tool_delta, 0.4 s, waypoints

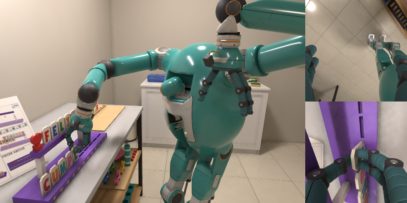R -303 406 764, -32 95 5, 93 32 -19, 5, tips 0 -13 146, 12 9 146, -12 10 146. L 190 163 566, 0 100 0, -56 0 83, 126, tips 0 75 145, 12 -74 147, -12 -74 147. Base. Camera 488, 0 27 96, 100 0 0

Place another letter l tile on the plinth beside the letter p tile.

R501497487500500500517t500492500i500510501m500509501 L500500500 B500500500
